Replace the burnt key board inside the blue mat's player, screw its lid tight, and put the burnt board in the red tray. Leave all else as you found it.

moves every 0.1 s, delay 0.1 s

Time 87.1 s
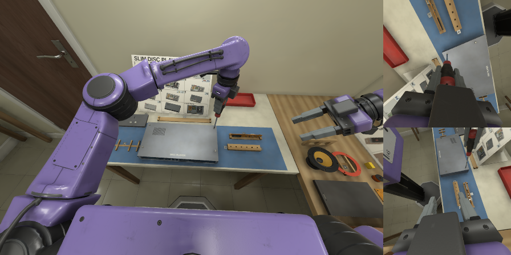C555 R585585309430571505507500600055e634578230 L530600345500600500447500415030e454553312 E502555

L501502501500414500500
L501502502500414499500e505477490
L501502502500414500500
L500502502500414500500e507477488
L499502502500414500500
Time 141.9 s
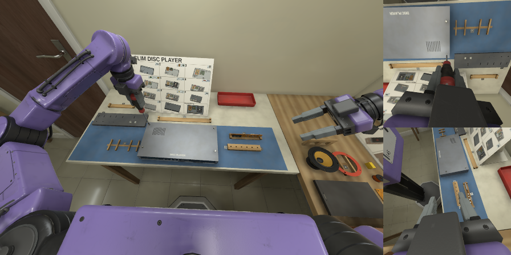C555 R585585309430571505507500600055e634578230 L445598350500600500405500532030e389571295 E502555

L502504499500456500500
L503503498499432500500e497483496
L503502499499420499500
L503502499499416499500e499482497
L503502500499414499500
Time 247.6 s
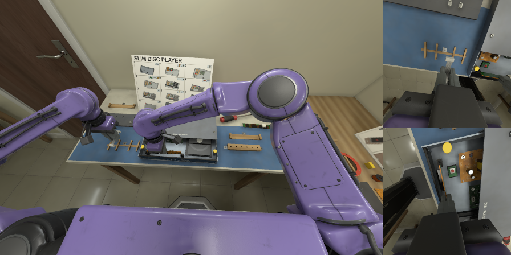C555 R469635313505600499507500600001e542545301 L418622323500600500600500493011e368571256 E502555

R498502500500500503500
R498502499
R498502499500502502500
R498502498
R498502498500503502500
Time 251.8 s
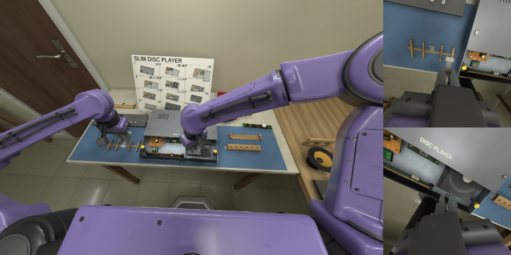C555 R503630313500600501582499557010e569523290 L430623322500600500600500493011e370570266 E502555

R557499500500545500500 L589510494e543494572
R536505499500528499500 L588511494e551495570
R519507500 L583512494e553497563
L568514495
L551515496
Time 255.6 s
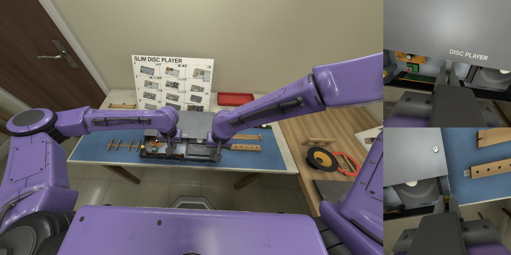C555 R528637314501600501600499493014e574518285 L479641323500600501600500493011e398573304 E502555

hold
hold
L500500500
L500498500
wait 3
L500498500500501500513
R500501501 L500497500
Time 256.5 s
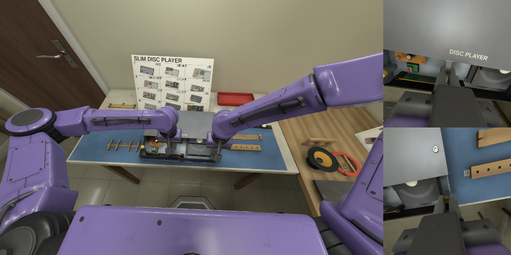C555 R528637313501600500600499493014e574518285 L479641322500600500600500493011e398572303 E502555

R500498501 L500494500
R500493500 L499489500
R500488500 L494478500e494491495
R497484500 L485469498e485487488
R486484499 L465468497e469489474
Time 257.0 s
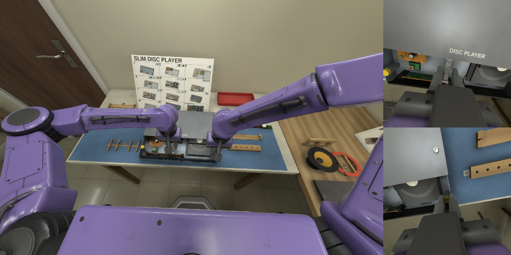C555 R528636313501600500600499493014e575518283 L478638322500600500600500492024e397571302 E502555

R472487498 L445473495500499500500e455493458
R451491497 L426481494e444499441
R433495495 L417488493e446503432
R421497494 L425495493e456506436
R419499493 L440501494
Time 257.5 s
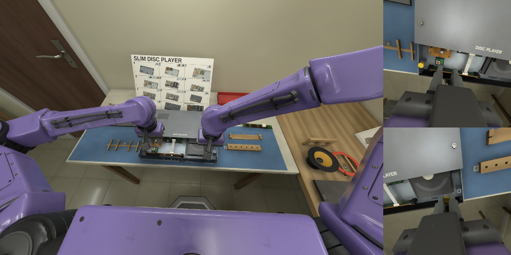C555 R517631313501600500600499493014e568517284 L459628321501600501600499493024e381568287 E502555

R432503494 L463506496
R448507495 L480508498
R469509497e477511508 L492507499
R484509498e488508507
R494506499500500501500e496505505
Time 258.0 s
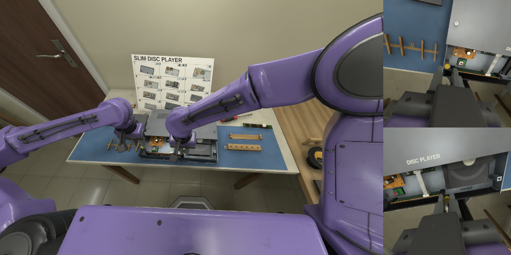C555 R492632311501600500600499493014e550521287 L444629319501600501600499493024e373570273 E502555

hold
hold
hold
hold
R501503500 L501504500
R501505500 L501508500
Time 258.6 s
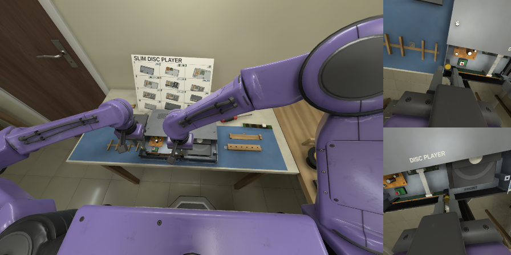C555 R491633311500600500600500493014e549522288 L443630319500600500600500493024e373570273 E502555

R501509500 L502515500
R500511500 L502518501
R500511501 L502517501
R500510500 L501513501
R500507500 L500508500
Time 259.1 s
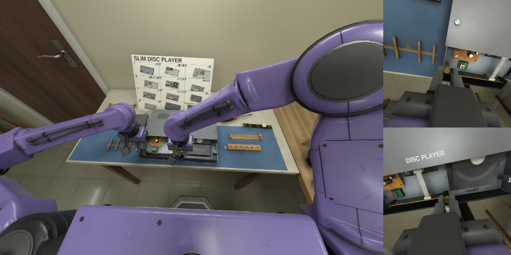C555 R491637311501600500600500493014e547523289 L444635319500600500600500493024e374571274 E502555

R500505500
hold
R500502500
hold
hold
R500504500 L500500500500500500476
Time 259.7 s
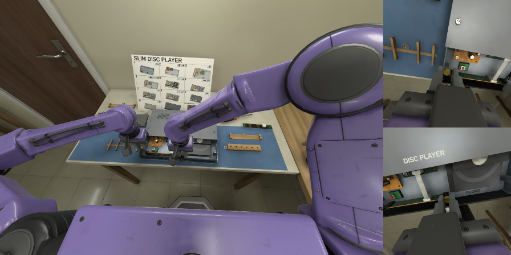C555 R491638311500600500600500493014e546524289 L444637320500600500600500493024e374572274 E502555

R500507500
R500508500
R500510500
L501501500
R500509500 L501502500
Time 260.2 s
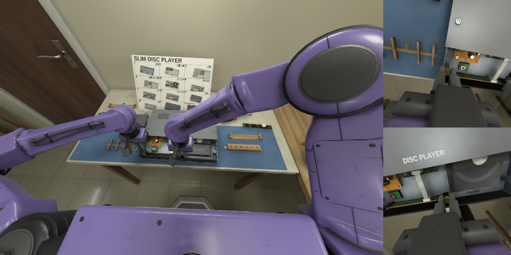C555 R491639311500600501600500493014e546525290 L444637320500600501600500493014e374572275 E502555

R500505500
R500502500 L501503500
hold
hold
hold
R499500500
R499499500
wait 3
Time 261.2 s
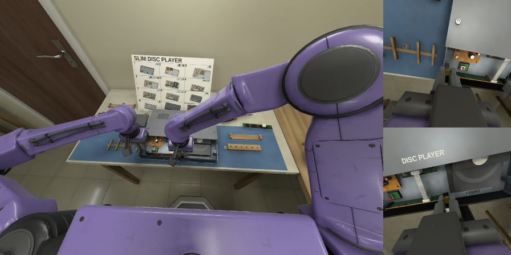C555 R491639311501600500600499493014e546525290 L444637320500600501600500493014e374572275 E502555

L501500500
R499500500 L501498500
R499501500 L501494499
L502490498
R499502500 L505489495
L508491491
L510496488
L511502487
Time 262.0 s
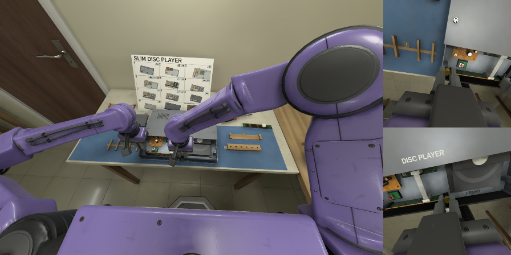C555 R491639311501600500600499493014e545525290 L445634319500600501600500493014e374571274 E502555

L509507489e501506504
L507511492
L503512496
L501511498
L500508500
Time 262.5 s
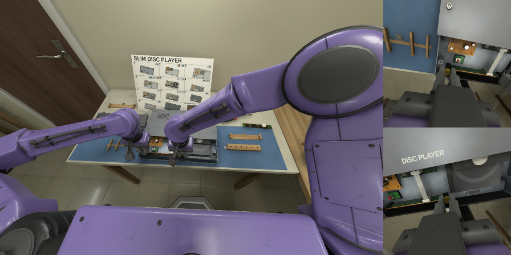C555 R491639311501600500600499493014e545525290 L448636315500600500600500493014e374572276 E502555

L500506500
hold
hold
hold
hold
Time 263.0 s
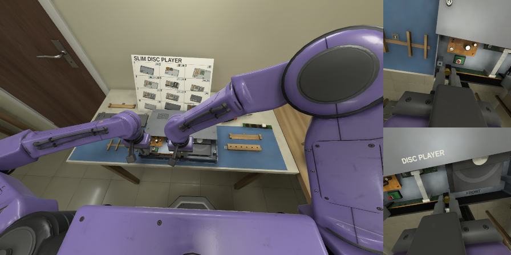C555 R491639311501600500600499493015e545525290 L448638314500600500600500493014e374573276 E502555

L500504500
L500507500
L500509500
L500509500
hold
hold
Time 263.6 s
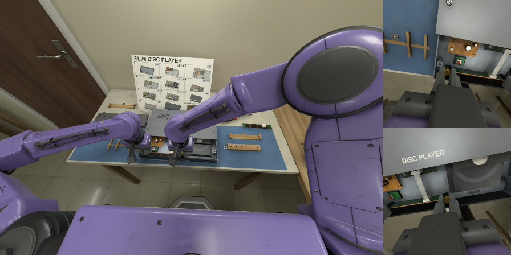C555 R491639312500600501600500493015e545525290 L448639315500600501600500493014e374573276 E502555

L500505500
L500502500
L500501500
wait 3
L500500500
L500498500
hold
hold
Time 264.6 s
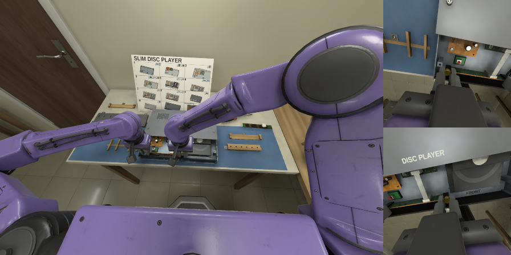C555 R491639311501600500600499493015e545525290 L448639314500600501600500493014e374573276 E502555

hold
R500502500500500500510 L500498500500500500510
hold
hold
L500500500
R500500500 L500500501
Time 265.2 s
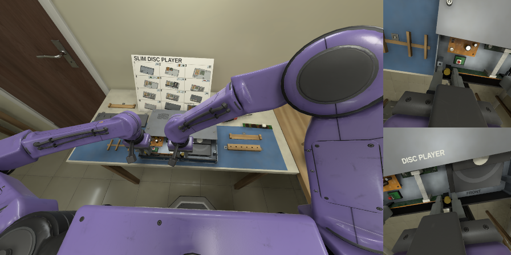C555 R491640311500600500600500493025e545525290 L448639314500600501600500493024e374573276 E502555

R500495500 L500495501
R501488501500499500500 L500489501499501500500
R507478506499494500500 L499480506499507500500
R516472513499485501500e535495504 L497475514499515500500
R532473527498471501500e554504513 L493475529498529499500
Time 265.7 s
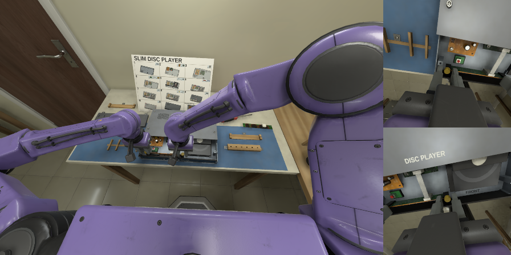C555 R491637311501600500600499494025e547523289 L448636315500600500600500491024e375572276 E502555

R546478539497457502500e569515519 L490478543498543499500
R559485550497446501500e576526521 L487483556497556499500
R565489555497440502500e577535519 L485487564497564498500
R569492557497437502500e572540514 L484490568497569498500
R570492558497437503500e565542509 L483491569497570497500
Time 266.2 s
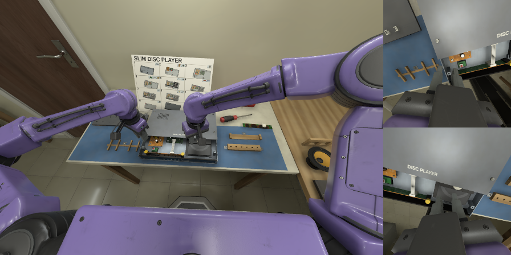C555 R507628325499600497589502545025e571529295 L445628330501600496581497441024e377570281 E502555

R570493557497437503500e555542506 L484494564497566496500
R567494556497440503500e543540504 L486498558497559496500e525511530
R558500547498449502500 L489503546498547497500e521512523
R545506536498460502500 L492508533499534498500
R528510522499475501500 L494510520500521499500
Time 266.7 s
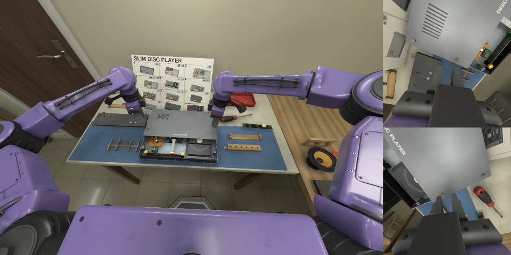C555 R530626344498600492536508593025e592544297 L439626352501600491517491402024e386573293 E502555

R514512511 L496510510
R505510504500494500500 L498508504
hold
hold
hold
